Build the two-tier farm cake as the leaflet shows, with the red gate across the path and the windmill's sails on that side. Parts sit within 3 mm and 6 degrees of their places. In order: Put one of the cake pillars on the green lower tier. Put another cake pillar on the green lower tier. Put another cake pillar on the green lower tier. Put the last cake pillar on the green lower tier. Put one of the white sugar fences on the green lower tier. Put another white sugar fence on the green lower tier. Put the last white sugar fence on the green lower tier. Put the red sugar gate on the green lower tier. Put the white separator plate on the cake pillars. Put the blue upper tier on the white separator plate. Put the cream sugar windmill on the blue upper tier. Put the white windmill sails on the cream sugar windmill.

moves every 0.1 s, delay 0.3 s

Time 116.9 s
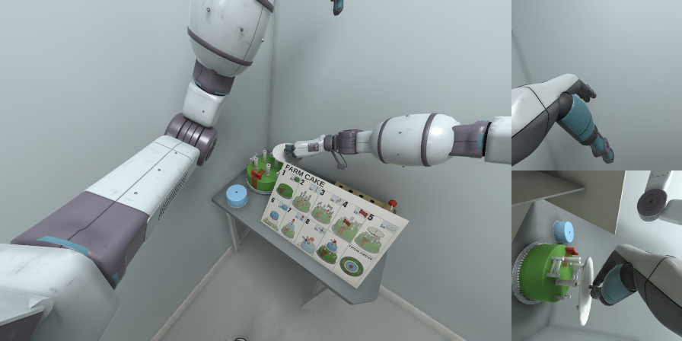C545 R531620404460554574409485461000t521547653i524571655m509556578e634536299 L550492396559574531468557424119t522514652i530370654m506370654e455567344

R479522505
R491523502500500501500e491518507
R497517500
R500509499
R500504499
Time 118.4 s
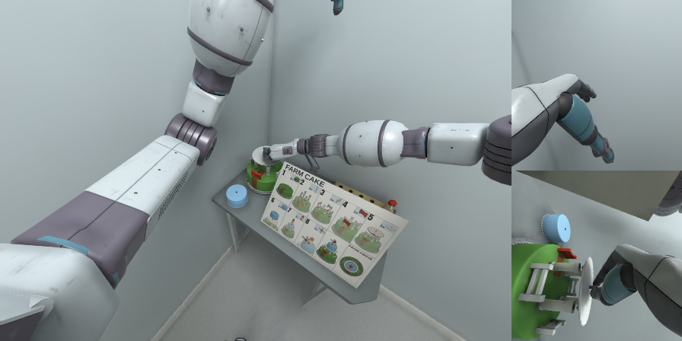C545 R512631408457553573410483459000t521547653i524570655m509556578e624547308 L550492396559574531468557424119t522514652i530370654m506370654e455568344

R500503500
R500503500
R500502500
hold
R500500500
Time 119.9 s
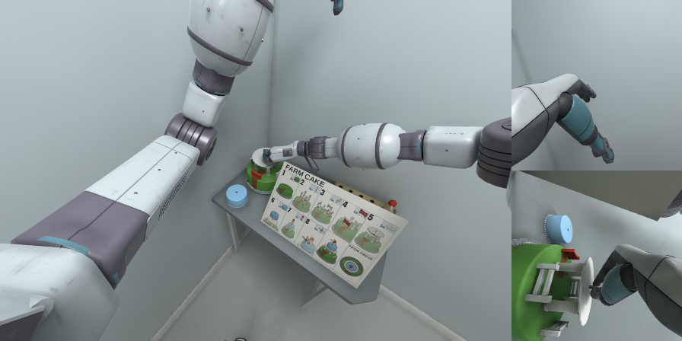C545 R512633408456553572411482459000t521547653i524570655m509556578e623549309 L550492396559574531468557424119t522514652i530370654m506370654e455568344

Ri500501500
Rt500499500i500501500
Rt500497500i499503500
Rt500492500i499507500m500499503
Rt500492500i499507500m500499505
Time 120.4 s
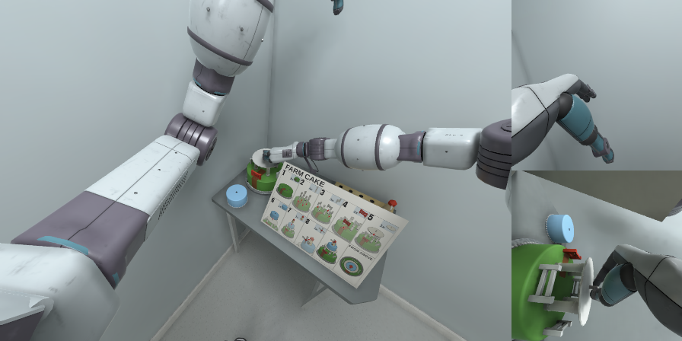C545 R512634408457554573410483460000t521545653i524572655m509556578e623550309 L550492396559574531468557424119t522514652i530370654m506370654e455568344

Rm500499510
hold
Rm500501505
Rm500500503
R500499500m500500503
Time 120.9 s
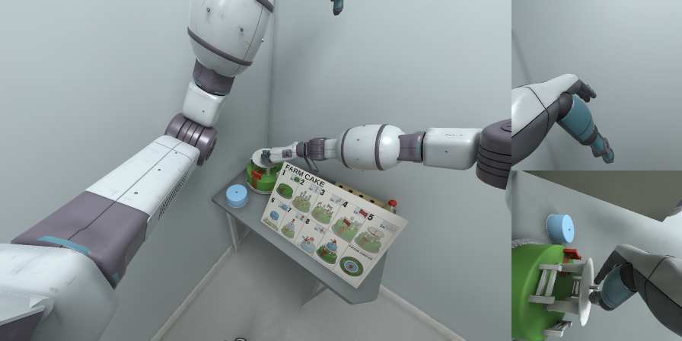C545 R512634408457554573410483460010t521537653i523580655m509554586e623549309 L550492396559574531468557424119t522514652i530370654m506370654e455568344

R500494500
R500488500t500498500i500502500m499500502
R499483500t500494500i499505500
R499480499t500491500i499508500m500500501
R498476498t501490500i499510500
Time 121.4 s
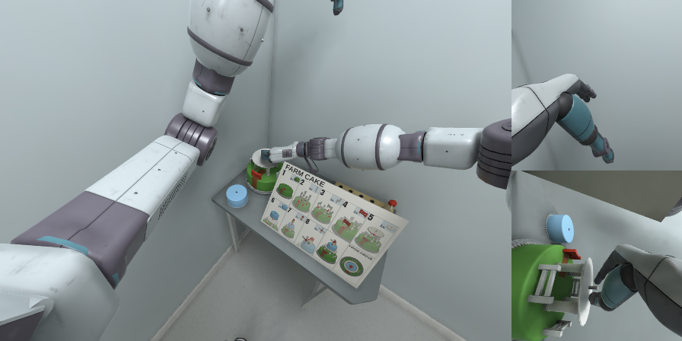C545 R512633408458554573410483460010t521536653i523580655m509554592e624548308 L550492396559574531468557424119t522514652i530370654m506370654e455568344

R497473496t501489500i499511500
R493470494498503500500t500489500i499511500
R490470492495505499500t500489500i500510500
R485475488494506498500t500489500i500510500
R481482485493508498500t500489500i500511500
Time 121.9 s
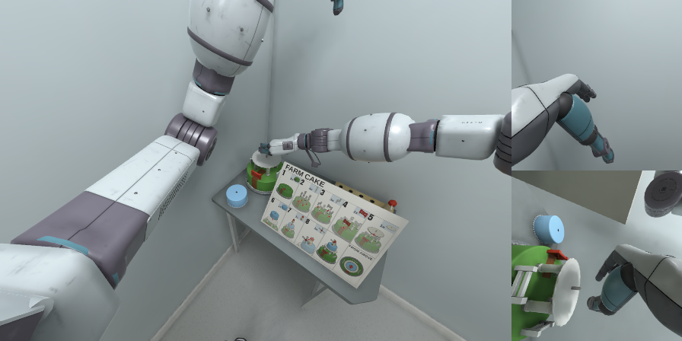C545 R511621406458554573410483460031t522523653i522594655m509554593e626539307 L550492396559574531468557424119t522514652i530370654m506370654e455568344

R479493483492509498500t500489500i500511500
R480498483492509497500t500489500i500511500
R480504483493508497500t500489500i500510500
R479509483493508498500t500489500i500510500
R479514482493508498500t500490500i500510499
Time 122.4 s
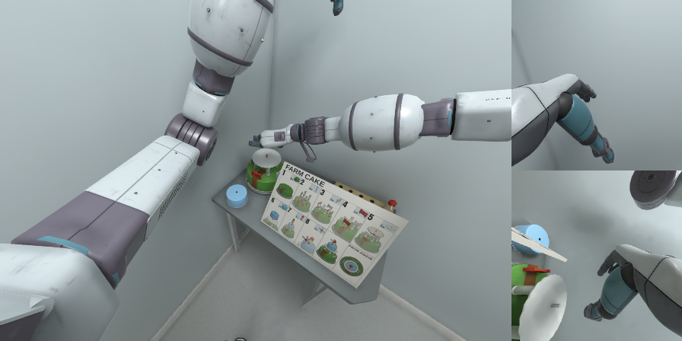C545 R503612399470564571405482476057t521505653i522611655m509554593e623527308 L550492396559574531468557424119t522514652i530370654m506370654e455568344

R479516483493509497500t500493499
R478517483493509497500
R479520483493509497500
R480522484493508497500e486522511
R480523484493508497500e485523511
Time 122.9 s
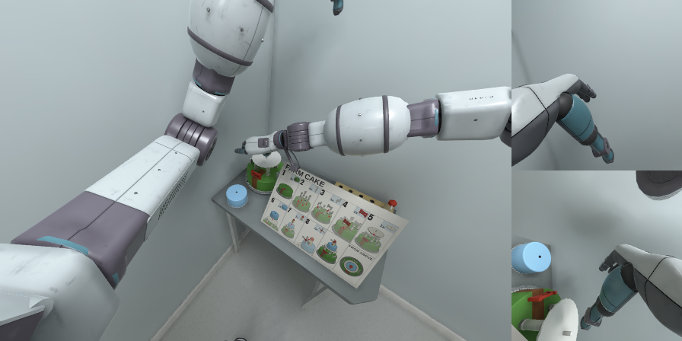C545 R492618390485574565401486493080t521490653i522625654m509554593e617532313 L550492396559574531468557424119t522514652i530370654m506370654e455567344

R481524485494508498500e483523511
R482525486494508498500e482522511
R483526487495508497500
R484527488495507497500
R486527490495506498500
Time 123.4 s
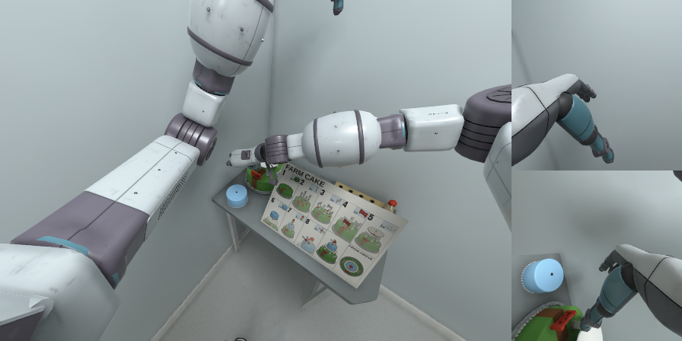C545 R483631381498582557401491510080t521489652i522625654m509554593e609543318 L550492396559574531468557424119t522514652i530370654m506370654e455568344

R489526492495506498500
R491525493496505498500
R493522495497504498500e487514504
R496520496498503499500e490512502
R498517498e495512501
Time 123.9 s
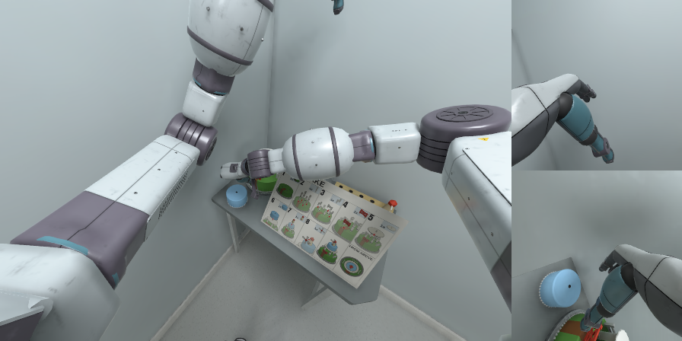C545 R476645375509587548403497523080t521489652i522625654m509554593e600554322 L550492396559574531468557424119t522514652i530370654m506370654e455567344

R499514498e498512500
R499510499e499509500
R500504501
R500504500
hold
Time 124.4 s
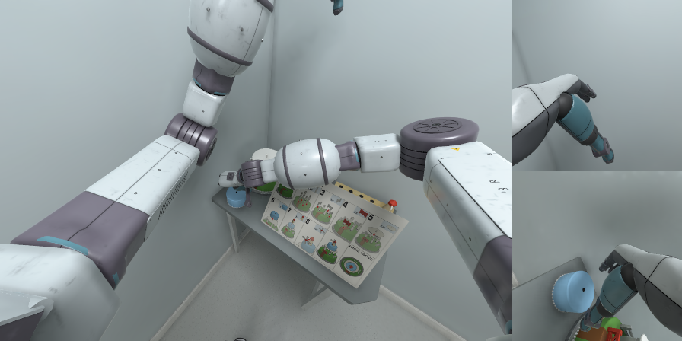C545 R474654373512589545404499527080t521489652i522625654m509554593e597559323 L550492396559574531468557424119t522514652i530370654m506370654e455568344

hold
hold
hold
R500507499
R501515499
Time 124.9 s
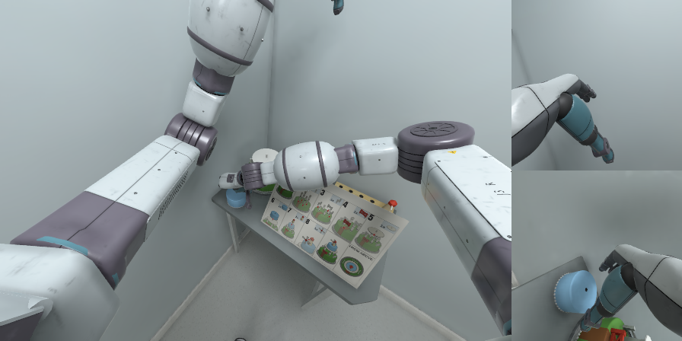C545 R474656373511588545404499527080t521489652i522625654m509554593e596561323 L550492396559574531468557424119t522514652i530370654m506370654e455567344

R501520499
R501519500
R500517500
R500512500
R500506500
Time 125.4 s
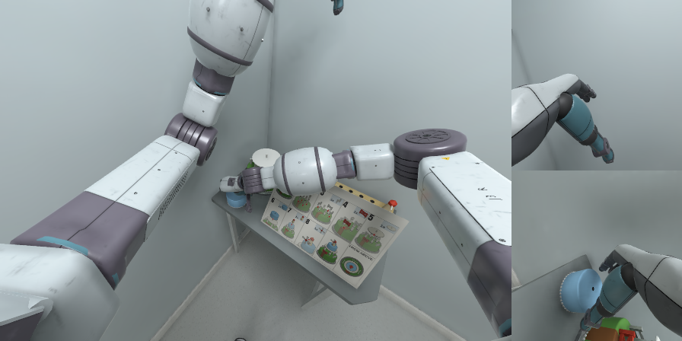C545 R474663373511588545404499527080t521489652i522625654m509554593e596567322 L550492396559574531468557424119t522514652i530370654m506370654e455567344

hold
hold
Rt500505501i500498500
Rt500508501i500494500
Rt500510500i500498500
Rt500510500i500503499
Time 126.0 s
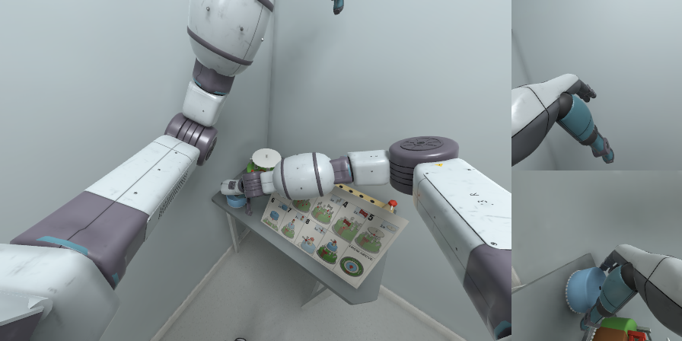C545 R474666373511588545404499527080t521489652i522625654m509554593e596569321 L550492396559574531468557424119t522514652i530370654m506370654e455567344

Rt500499500i500501500
Rt500500501i500495501m500500498
Rm500499496
Rt500504501i500495501
Rm500500496
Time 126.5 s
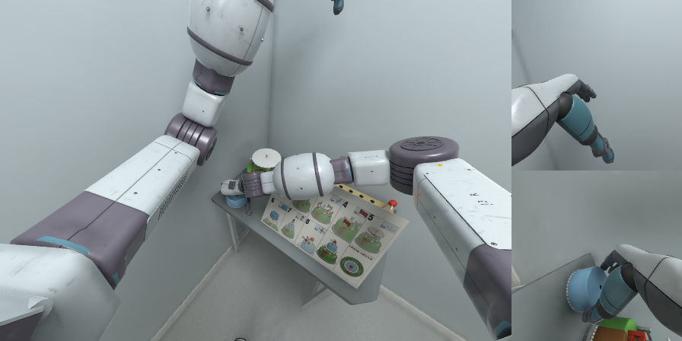C545 R474666373511588545404499527069t521498653i522622655m509554593e596569321 L550492396559574531468557424119t522514652i530370654m506370654e455567344

Rt500503500m500500496
Rm500500496
Rm500500497
R500495500m500501498e499493502
R500489500
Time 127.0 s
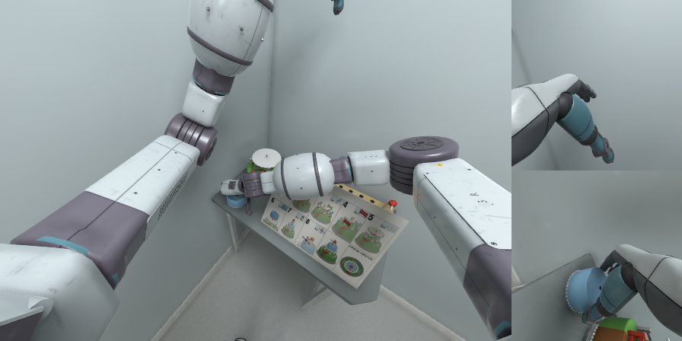C545 R474666373511588545404499527066t521499654i522618656m509554587e596569321 L550492396559574531468557424119t522514652i530370654m506370654e455567344

R500481501i500498500
R500475500
R502464501
R504457504t500503500i500498500e506463503
R508452508e507457502
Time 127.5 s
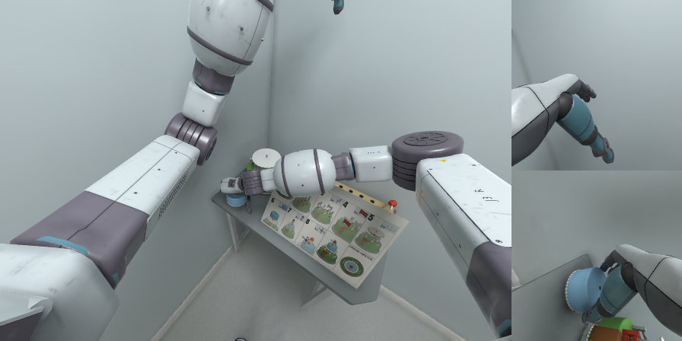C545 R475661373511588545404499527066t522499654i522617656m509555583e597564322 L550492396559574531468557424119t522514652i530370654m506370654e455567344

R511450511500501500500i500497500e509455499
R516450515499502500500t500504500
R521453520499503500500i500496500
R526458524
R529463527500503500500t499505500i500495500e513463490
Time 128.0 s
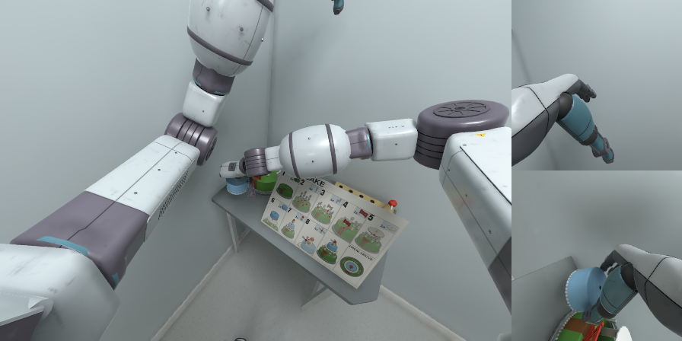C545 R478640376511588546404498527065t522500653i522617655m509555583e600547323 L550492396559574531468557424119t522514652i530370654m506370654e456568344

R532467531500503500500
R535473533500503500500
R536482534500503500500
R536487534500504500500
R532496531500504499500e504490496
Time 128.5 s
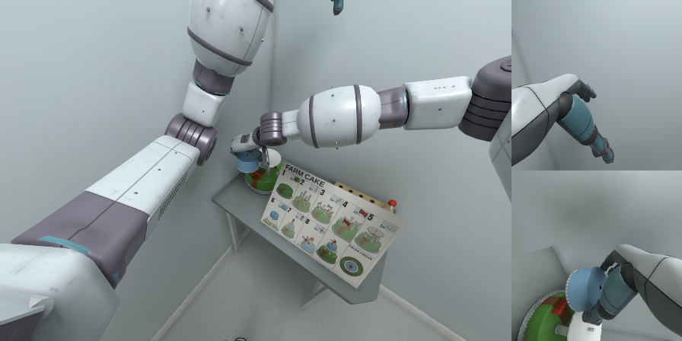C545 R494617392514588545405498532064t522501653i522616654m509555583e609524317 L550492396559574531468557424119t522514652i530370654m506370654e455568344

R526504524500503499500e502496499
R516510515500502500500e501504500
R508511508
R502506503
R501505500
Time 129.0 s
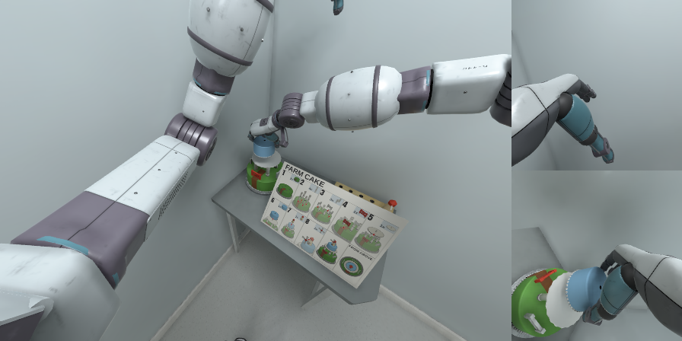C545 R509614406516588544407499537064t521501653i522615654m509555583e611520315 L550492396559574531468557424119t522514652i530370654m506370654e455568344

hold
hold
hold
hold
R501504498503500499500
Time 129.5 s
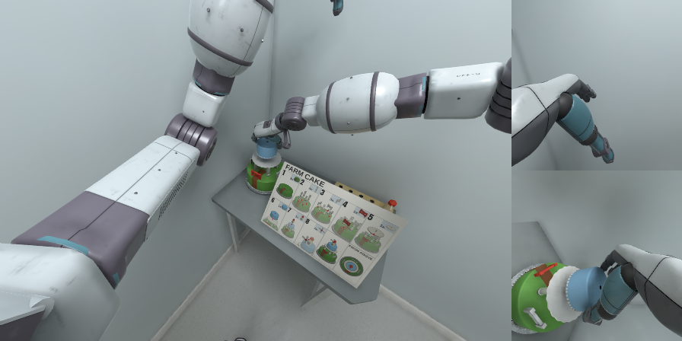C545 R511617408517588544407499538064t521501653i522615654m509555583e612523315 L550492396559574531468557424119t522514652i530370654m506370654e455568344

R502506497505500498500
R502506497504500498500
R501502499
R500503500
R499504500
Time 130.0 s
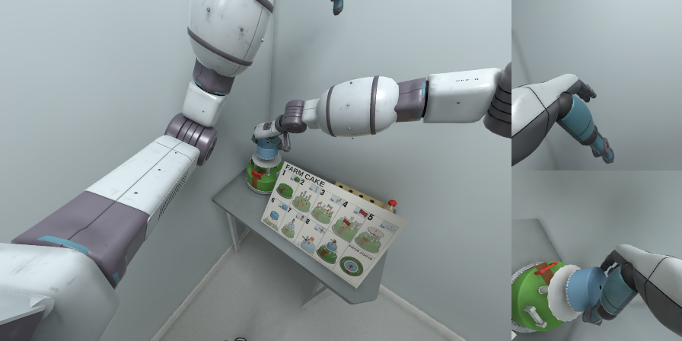C545 R512619408518587547407499538064t521501653i522615654m509555583e613526315 L550492396559574531468557424119t522514652i530370654m506370654e455568344

R499504500
R500503500
R500504500t501505501i500496501
R500504500
R500504500
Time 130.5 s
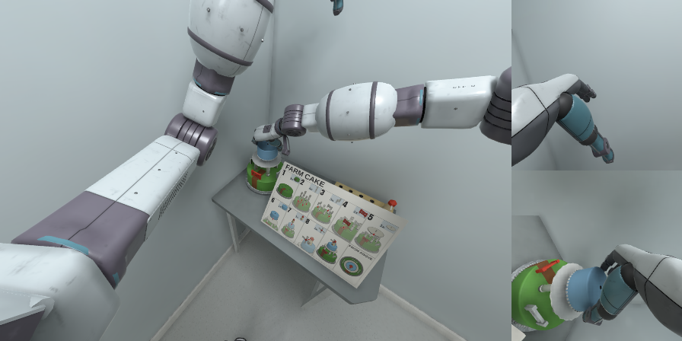C545 R512621408519586548407499538064t521501653i522615654m509555583e614528315 L550492396559574531468557424119t522514652i530370654m506370654e455568344

hold
hold
hold
R500500499
hold
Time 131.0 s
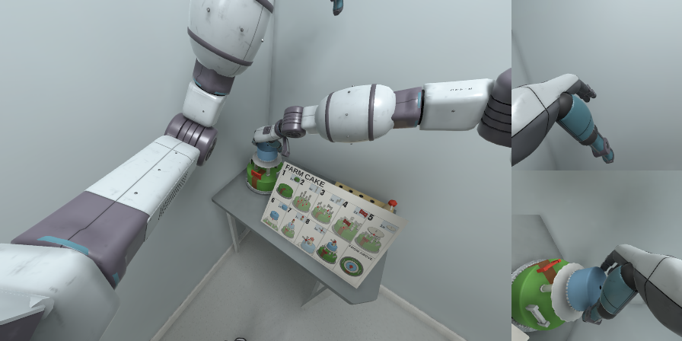C545 R512622408519586548407499538064t522501653i522616655m509555583e613529315 L550492396559574531468557424119t522514652i530370654m506370654e455568344

hold
hold
R500493500e500493500
R500487499e500489499
R500489499e500491499
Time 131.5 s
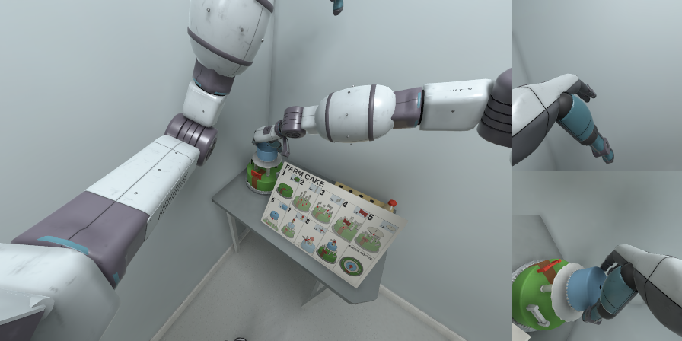C545 R512622408519586548407499538063t522501653i522616655m509555583e613529315 L550492396559574531468557424119t522514652i530370654m506370654e455568344

R500494500e499495499
Re499499500
hold
hold
hold
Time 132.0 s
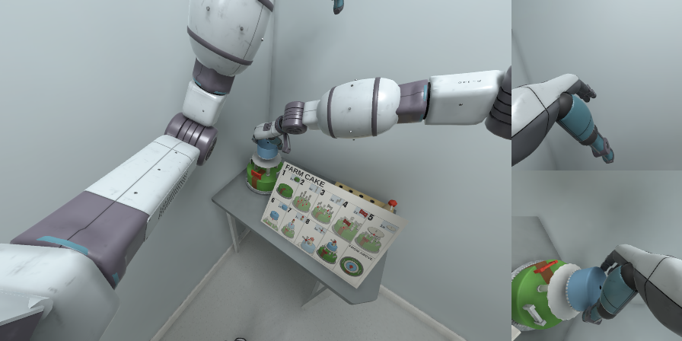C545 R512618408519586548407499538063t522501653i522616655m509555583e613526315 L550492396559574531468557424119t522514652i530370654m506370654e455568344

R500500499
R500501498
R500502498
R500502499
R500503500
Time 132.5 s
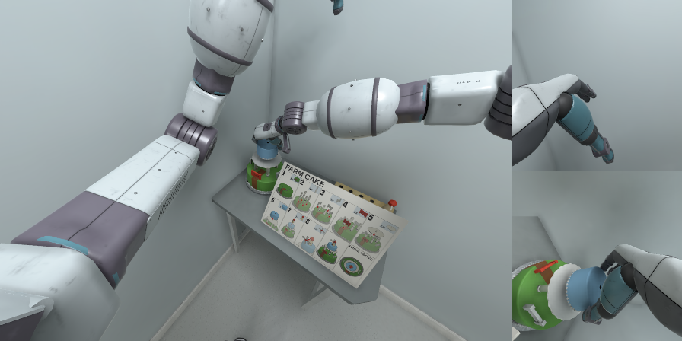C545 R512619407519586548407499538063t522501653i522616655m509555583e614526314 L550492396559574531468557424119t522514652i530370654m506370654e455568344

R500504500
R500504500
R500503500
R500504500
R500504500
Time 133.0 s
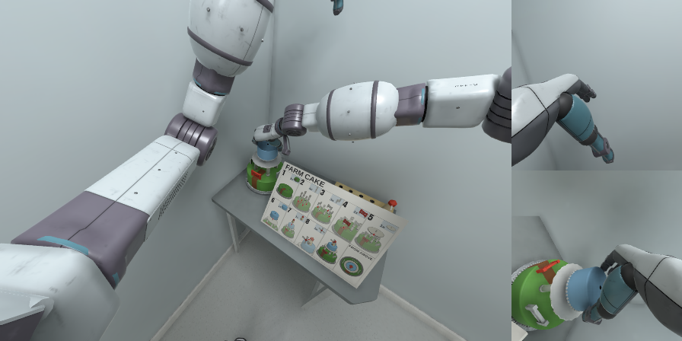C545 R512620407519586548407499538063t522501653i521616655m509555583e614528314 L550492396559574531468557424119t522514652i530370654m506370654e455568344

R500504501
R500501501
Rt499504500
hold
hold
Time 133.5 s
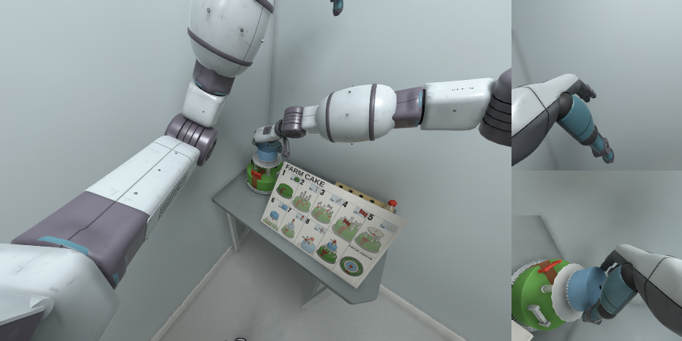C545 R512622407519586548407499538063t522501653i522616655m509555583e614529315 L550492396559574531468557424119t522514652i530370654m506370654e455568344

hold
R500505500
R500509500t499503500i500496500
R500510500t500501500i500499500
R500507500t500499500i500501500
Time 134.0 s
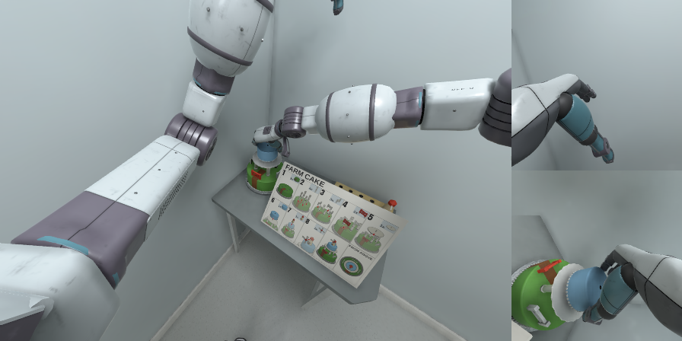C545 R512622407519586548407499538064t521501653i522616655m509555583e614529315 L550492396559574531468557424119t522514652i530370654m506370654e455568344

hold
R500501499t500499500i500501500
Rt500499500i500501500
Rt500497500i500503500
Rt500493500i500507500m500500503
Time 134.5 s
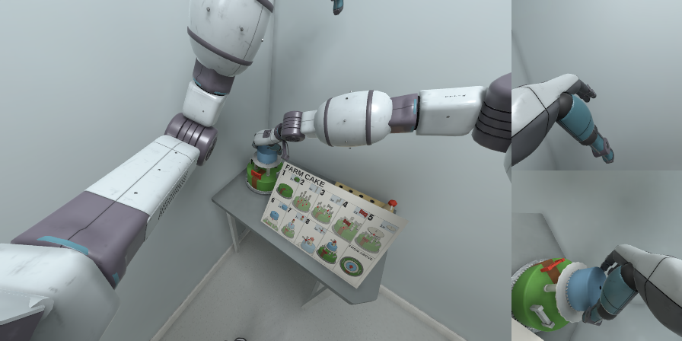C545 R512626407519586548407499538066t521500653i522617655m509555583e614532315 L550492396559574531468557424119t522514652i530370654m506370654e455568344

Rt500492500i500507499m500500506
Rm500500507
Rm500500505
Ri500504499m500500503
Rm500500502
